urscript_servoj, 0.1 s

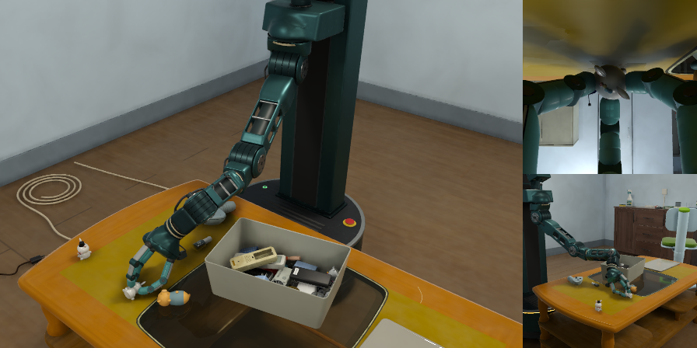R joints -14 51 46 -42 -80 -26, 779 64 29, 81 -3 -59, 33 85 41, 19, tips 0 -22 152, 19 11 151, -9 5 150. Torso joints 199. Camera 1376 888 905, -69 -52 -50, -61 79 2
servoj([-0.2404, 0.8927, 0.7989, -0.7245, -1.3984, -0.4544])
rq_move(222)
set_thumb([0.000, -0.022, 0.152])
set_index([0.019, 0.011, 0.151])
set_middle([-0.009, 0.005, 0.150])
set_torso([0.199])

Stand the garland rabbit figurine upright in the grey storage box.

servoj([-0.2450, 0.9117, 0.8403, -0.7393, -1.4573, -0.5243])
rq_move(249)
set_thumb([0.000, -0.014, 0.148])
set_index([0.008, 0.005, 0.146])
set_middle([-0.003, 0.002, 0.147])
